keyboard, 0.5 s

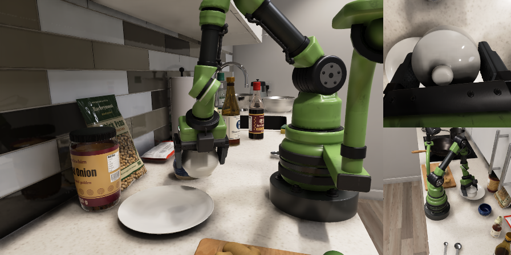R 12 185 566, -6 90 43, 99 0 15, 89. Camera 286, -1 20 98, 100 4 0

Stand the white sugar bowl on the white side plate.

> a53 f8 s54 q23 x10
